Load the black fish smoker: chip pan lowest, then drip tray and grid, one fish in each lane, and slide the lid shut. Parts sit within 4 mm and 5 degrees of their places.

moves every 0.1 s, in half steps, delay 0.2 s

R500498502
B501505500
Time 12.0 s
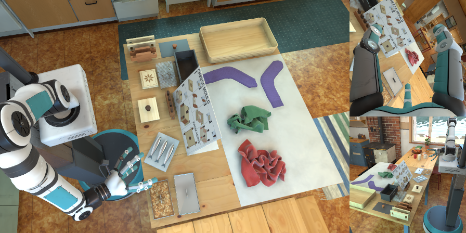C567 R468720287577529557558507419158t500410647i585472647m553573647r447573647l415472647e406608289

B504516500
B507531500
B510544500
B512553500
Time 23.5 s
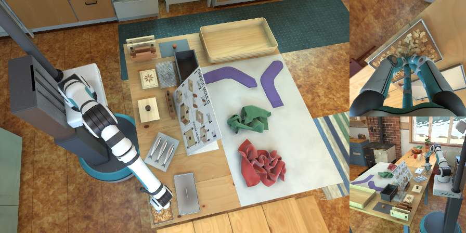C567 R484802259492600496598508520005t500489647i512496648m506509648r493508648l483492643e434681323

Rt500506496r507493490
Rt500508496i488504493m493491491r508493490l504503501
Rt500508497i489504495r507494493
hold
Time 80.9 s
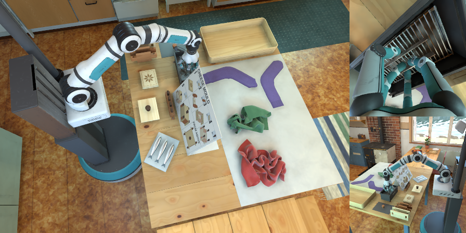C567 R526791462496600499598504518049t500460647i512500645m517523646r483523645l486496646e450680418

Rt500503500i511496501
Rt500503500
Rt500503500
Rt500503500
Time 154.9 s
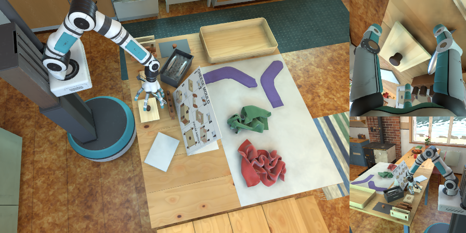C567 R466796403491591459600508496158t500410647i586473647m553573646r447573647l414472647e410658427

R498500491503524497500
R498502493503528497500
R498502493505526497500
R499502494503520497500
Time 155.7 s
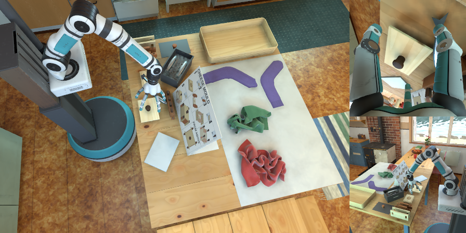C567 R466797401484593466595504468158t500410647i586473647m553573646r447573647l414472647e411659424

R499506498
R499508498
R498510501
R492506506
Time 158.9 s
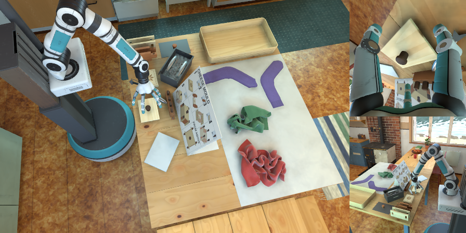C567 R463795398511590457599493511158t500410647i586472647m553572647r447573647l414472647e403652426

R502510492
R499510496
R500506490
R502502484
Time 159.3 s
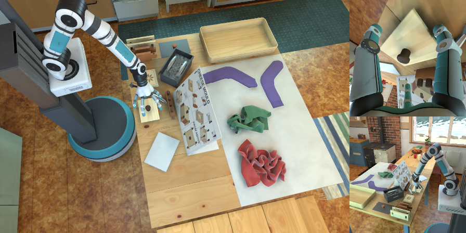C567 R464796395517588457598486511158t500410647i586472647m553572647r447573647l414472647e402652424

R503498480
R503498480
R501498480
R501500478
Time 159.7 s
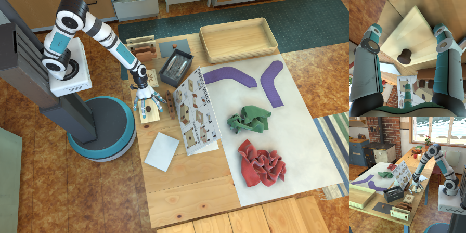C567 R465797392518588457598486511158t500410647i586472646m553572647r447573647l414472647e403653423

R503498478
R502498482i498501500
R500492492
R498482501
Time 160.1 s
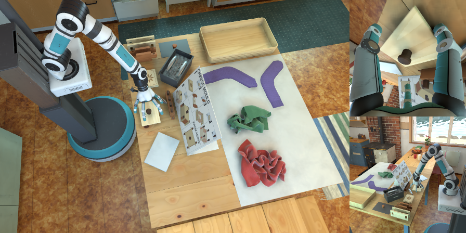C567 R466797387517588457598486511158t500410647i586472646m553572647r447573647l414472647e404653421

R497466505
R499456506502500500500
R498454510507494504500i501499500
R498458516513488507500
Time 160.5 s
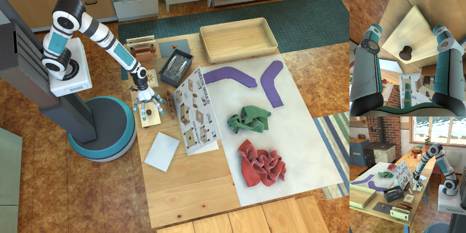C567 R466792387518588457598486511158t500410647i584473647m553572647r447573647l414472647e401652421

R499468522516484512500
R502476527519480515500
R502478527521478513500
R502478527523478514500
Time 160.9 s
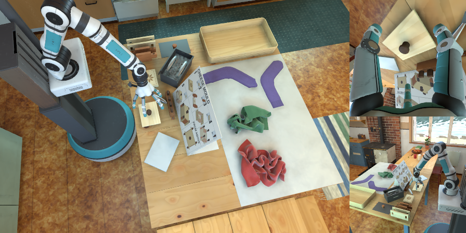C567 R465785392515593467598491519158t500410647i586472646m553572647r447573647l414472647e393647421

R499480529523478516500
R501480529523478516500
R501480529521478513500
R500482527521480513500
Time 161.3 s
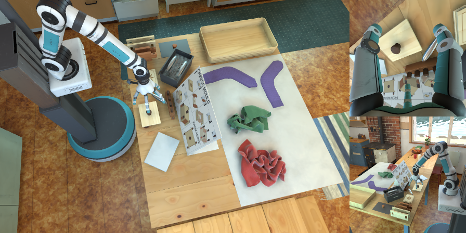C567 R466780399509598484594497534158t500410647i586472646m553572647r447573647l414472647e391646420

R499484520518484511500
R501488515513488507500
hold
R498498501501498502500
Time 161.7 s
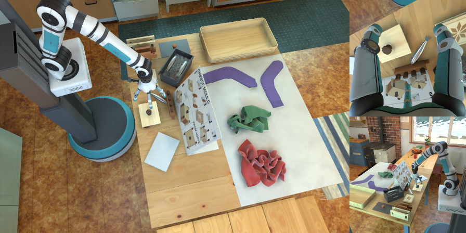C567 R466777404501600498589500546158t500410647i586472646m553572647r447573647l414472647e391646419

hold
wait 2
Ri505499498l495498498
Ri514496493l487495493
Ri516495491l483494491
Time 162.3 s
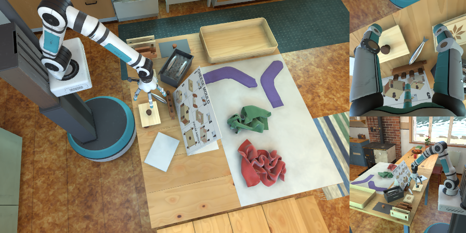C567 R466777405500600500588500547158t500410647i586472646m553572647r447573647l414472647e392646419

Ri521493486l480494487
Rl484495488
Ri511496491l490497491
hold
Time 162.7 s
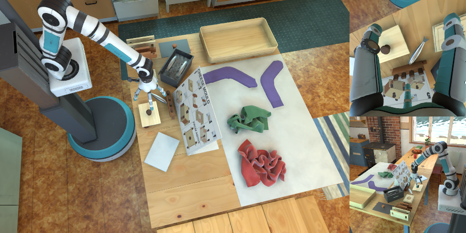C567 R466777405500600500588500547158t500410647i605466636m553572647r447573647l395466636e392646419

hold
R500498502501492496500t500502500m499499500r501498500
R503498505502484492500t500505500m496496500r503495500
R504496507501476488500t500509500m495494500r505493500
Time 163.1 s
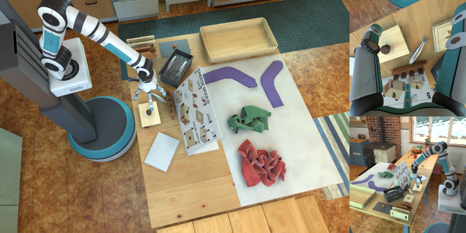C567 R466777405500600500588500548158t500410647i612463629m553572647r447573647l391465633e392646419

R504496509501472486500t500510500m494492500r506492500
R506496510502468484500t500510499m494492499r506492499
R508498510502468484500t500507499m494492499r506491499
R508498510502468484500t500506500m494492500r507491500
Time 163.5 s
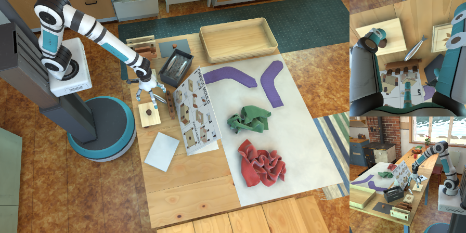C567 R468776407509600502577492563144t500420647i612463629m547565647r453564647l391465633e389645419

R506498508502470484500t500506500m494492500r507491500
R505498505501476486500t500506500m494491500r507491500
R503498505500484490500t500507500m494491500r507491500
R500498502501492496500t500508500m493491500r507491500
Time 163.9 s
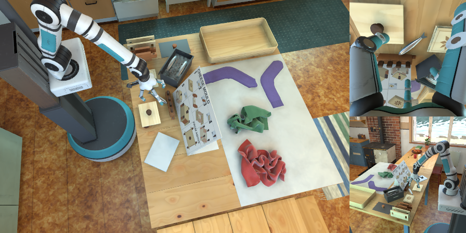C567 R470776409519598506559484579121t500429647i612463629m540555647r461554646l391465633e387644420

Rt500508500m493491500r507491500
R498498500t500508500m493491500r507490500
Rt500508500m493491500r507490499
Rt500508500m493490496r507490495
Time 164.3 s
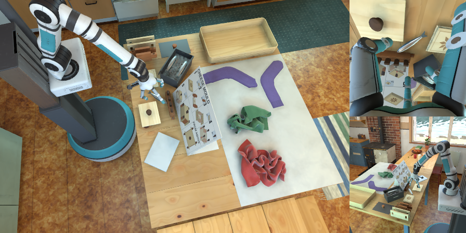C567 R470776410521597507555482582097t500438647i612463629m532544647r469543646l391465633e386644419

Rt500509500m493490492r507491491
Rt500510500m493491490r506491489
Rt500511498m494492489r506492491
Rt500512494m494492493r506492495
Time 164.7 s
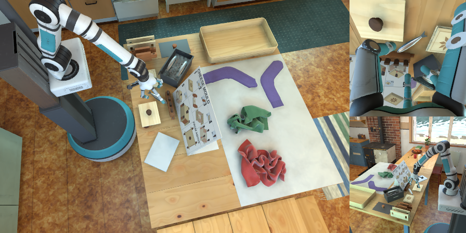C567 R470776410521597507555482582070t500448647i612463629m523532642r478531640l391465633e386644420

Rt500511490m494492496r506492497
Rt500510489m498497499r502498499
Rt500510491m498497499r502497499
Rt500510496m498497500
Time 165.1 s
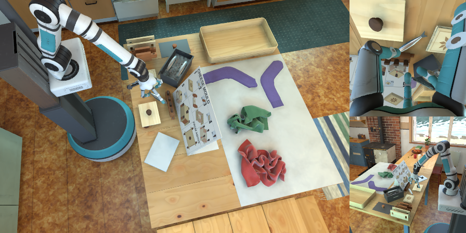C567 R470776410521597507555482582045t500463639i612463629m516523633r485522633l391465633e386644419

Rt500509499
Rt500497502i499501501m499498499r501498499l497499497
Rt500493501i501500500m500499499r500500501l496499496
Rt500496499m500499500r500499500
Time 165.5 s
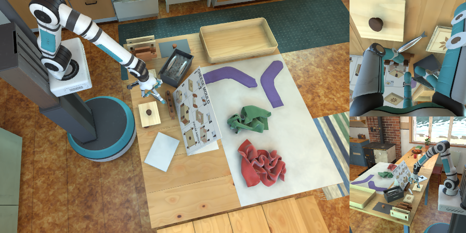C567 R470776410521597507555482582034t500474633i612463629m514520633r486520632l391465633e386644419

R501508506497500503500t500504498
R503522515495500511500t500504499
R506544526493500519500
R507562532492500527500t500504500
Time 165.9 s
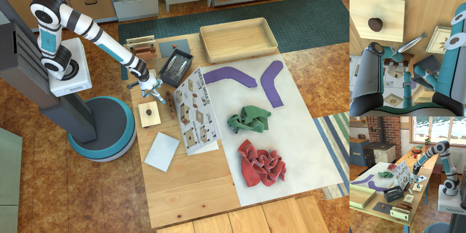C567 R470777411519598506555484582035t500471633i613463629m514519633r486519633l391465633e387644420

R505574530492500525500t500502499i499500501m499499499r501499499
R504574519494500515500t500504498i496501504m498497498r502498498l499499499
R500570510498500508500t500502500i499500500m499500500r501500500l496498496
R497568503t500502500i499500500m499499500r501500500l497499497
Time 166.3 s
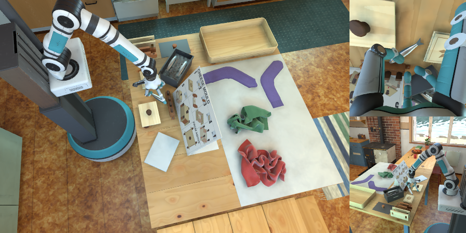C567 R472791417502600501557498582032t500475632i613463629m514519632r486519632l391465633e401651422

R498564500t500500501i502500498m501502501r499501501l496499496
R498554500i504499496
R498538500i504499496
R498526500
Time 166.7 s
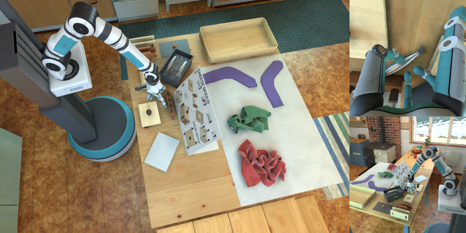C567 R472806418500600500557500582030t500476632i609465633m513518632r487519632l391465633e411660422

R500514500i504499496
Ri504499496
hold
R499498498t500502500i503499497m499498500r501499500
